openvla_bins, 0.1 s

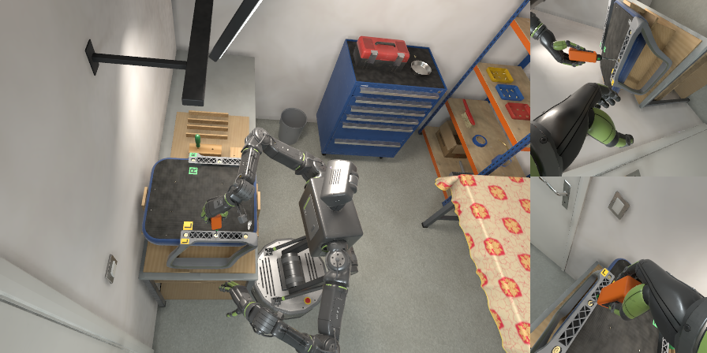R -199 175 1355, -12 52 84, -97 11 -20, 36, tips 12 21 124, 20 70 126, 3 72 125, -13 69 122, -27 68 109. L -136 467 1255, -68 46 57, 14 85 -52, 73, tips 15 -3 125, 21 -91 126, 4 -91 125, -13 -91 122, -27 -92 108. Base. Camera 2486, 13 -52 -84

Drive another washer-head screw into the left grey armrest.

128 128 129 128 128 128 55 129 128 128 129 129 128 128 128 128 128 128 128 128 128 128 128 128 128 128 128 128 194 128 128 128 128 128 128 128 128 128 128 128 128 128 128 128 128 128 128
